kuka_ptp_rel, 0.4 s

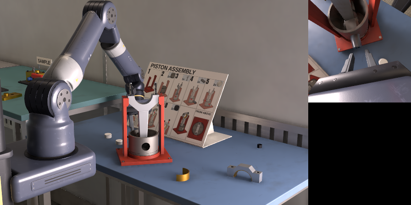R joints -17 56 76 -19 73 151, 488 58 60, -29 -41 -87, -82 57 1, 35. Torso joints 523. Base. Camera -734 -1214 624, 69 68 -25, 70 -72 0

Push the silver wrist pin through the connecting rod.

PTP_REL {A1 0.35, A2 -0.33, A3 0.83, A4 -0.21, A5 -0.56, A6 -0.08}
GRIP(6.0)
